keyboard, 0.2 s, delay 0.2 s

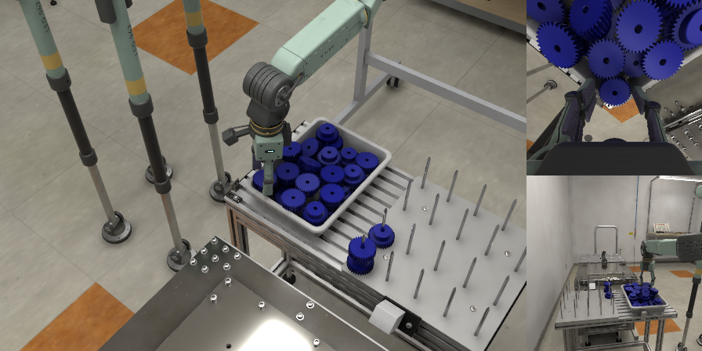R -37 946 824, -6 100 2, 14 3 -99, 61. Base. Camera 1016, -3 75 66, 100 4 0

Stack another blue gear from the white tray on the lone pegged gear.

> f1 x40
